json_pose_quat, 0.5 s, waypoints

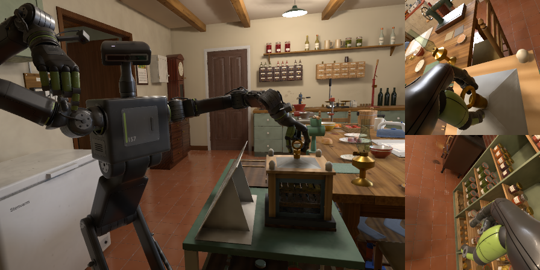R 376 -357 487, 0 0 -100, 100 0 0, 22, tips 15 21 124, 15 72 125, 6 43 74, -10 40 66, -21 39 60. L 550 396 266, 2 -1 -100, -55 -83 0, 37, tips 15 -21 125, 24 -73 126, 6 -73 125, -10 -41 65, -22 -39 59. Base. Camera 1014 -582 514, -70 70 -17, 71 70 -4
{"right": {"position": [0.376, -0.357, 0.487], "rotation": [0.001, -0.707, -0.707, 0.001], "gripper": 0.022, "thumb": [0.015, 0.021, 0.124], "index": [0.015, 0.072, 0.125], "middle": [0.006, 0.043, 0.074], "ring": [-0.010, 0.040, 0.066], "little": [-0.021, 0.039, 0.060]}, "left": {"position": [0.550, 0.396, 0.266], "rotation": [0.003, 0.958, -0.288, 0.011], "gripper": 0.037, "thumb": [0.015, -0.021, 0.125], "index": [0.024, -0.073, 0.126], "middle": [0.006, -0.073, 0.125], "ring": [-0.010, -0.041, 0.065], "little": [-0.022, -0.039, 0.059]}, "base": [0.000, 0.000, 0.000]}

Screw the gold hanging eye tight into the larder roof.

{"right": {"position": [0.375, -0.357, 0.487], "rotation": [0.001, -0.707, -0.707, 0.000], "middle": [0.006, 0.044, 0.075]}, "left": {"position": [0.550, 0.395, 0.266], "rotation": [-0.005, 0.976, 0.219, 0.005], "thumb": [0.015, -0.020, 0.125], "middle": [0.007, -0.073, 0.125], "little": [-0.021, -0.039, 0.059]}}
